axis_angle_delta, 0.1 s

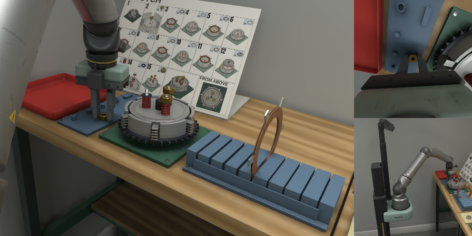R 563 317 15, 0 0 -100, 35 -94 0, 24. Camera 23 -224 372, 77 48 -43, 55 -83 7

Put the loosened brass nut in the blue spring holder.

position: 0.0 0.0 -0.1; rotation: 0.05 1.00 0.00 0.5; gripper: 3.4
